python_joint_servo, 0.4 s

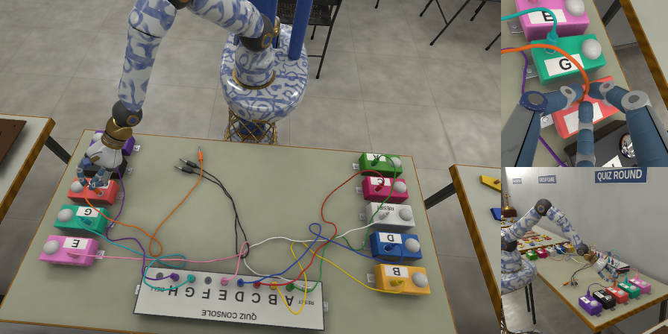R joints 45 43 3 102 7 -14 82, 543 -447 116, 55 -51 -66, -69 -73 0, 11, tips 0 -10 147, 11 6 147, -15 10 147. Torso joints 526. Base. Camera 857 23 844, -49 -1 -87, -7 100 3
arm.servo_j([0.787, 0.750, 0.055, 1.787, 0.124, -0.245, 1.432])
arm.gripper.move(0.011)
arm.move_thumb(0.000, -0.010, 0.147)
arm.move_index(0.011, 0.006, 0.147)
arm.move_middle(-0.015, 0.010, 0.147)
torso.move(0.526)
base.move(0.000, 0.000, 0.000)

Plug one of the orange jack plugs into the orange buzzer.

arm.servo_j([0.794, 0.795, 0.063, 1.777, 0.118, -0.278, 1.431])
arm.gripper.move(0.000)
arm.move_thumb(0.000, -0.008, 0.147)
arm.move_index(0.003, 0.002, 0.146)
arm.move_middle(-0.015, 0.009, 0.147)
